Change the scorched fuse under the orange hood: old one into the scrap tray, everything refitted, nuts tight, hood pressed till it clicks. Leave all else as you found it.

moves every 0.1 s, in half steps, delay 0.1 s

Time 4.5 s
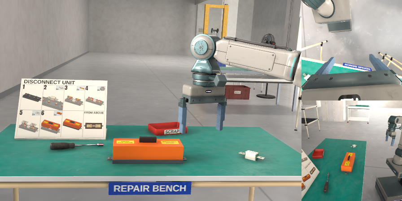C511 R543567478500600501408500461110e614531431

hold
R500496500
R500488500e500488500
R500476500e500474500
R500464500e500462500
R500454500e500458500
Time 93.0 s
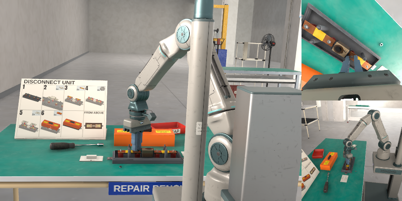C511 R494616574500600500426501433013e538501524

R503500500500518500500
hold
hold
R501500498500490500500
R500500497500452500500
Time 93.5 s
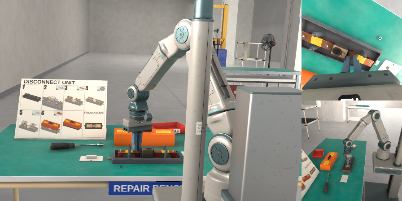C511 R494616574500600500418500442009e537501523

R500500494498410499500
R498500493498388499500
R499500492500384500500
R501500493500384500500
R502500491500382500500
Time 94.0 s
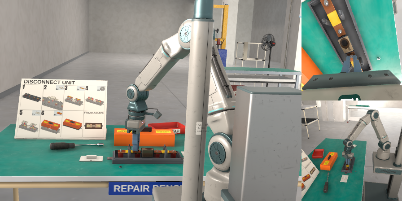C511 R493616573500600501488501401009e541501526

R504500493498382499500e518502513
R505500494498384499500e518502513
R505500494500384500500e521502515
R507500495499392502500e523502517
R504500498499430502500
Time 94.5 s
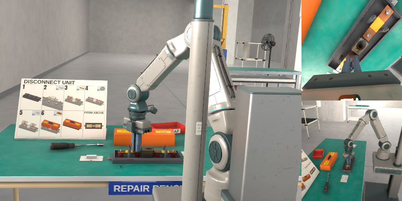C511 R494616571500600501580500440009e546501529

hold
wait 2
R500500500500500500510
R500500500500500500504
R498500499500524500500
R494500500501566498500
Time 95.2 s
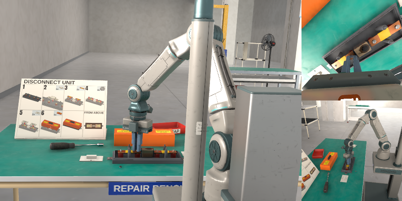C511 R494616571500600500591500458009e548501531

R493500502501598498500
R492500504500610500500
R496500507500612500500
R501500508500610500500
R504498508500610500500
